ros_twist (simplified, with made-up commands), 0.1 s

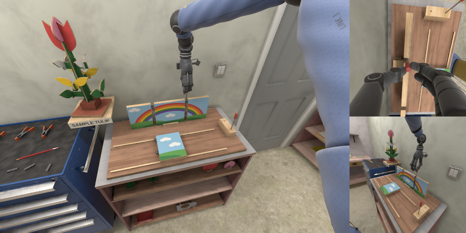R 903 -198 272, -6 -3 -100, -99 -8 6, 12, tips 0 -14 176, 15 13 176, -15 28 178. Base. Head -9 39. Camera 143 -18 687, 77 -12 -63, -15 -99 0

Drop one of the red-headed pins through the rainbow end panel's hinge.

twist: {linear: {x: -0.003, y: -0.003, z: -0.090}, angular: {x: 0.00, y: 0.00, z: 0.00}}
gripper: {position: 0.000}
thumb: {thumb_x: 0.000, thumb_y: 0.000, thumb_z: 0.000}
index: {index_x: 0.000, index_y: 0.000, index_z: 0.000}
middle: {middle_x: 0.000, middle_y: 0.000, middle_z: 0.000}
cmd_vel: {linear: {x: 0.000, y: 0.000}, angular: {z: 0.00}}
head: {pan: 0.00, tilt: 0.00}
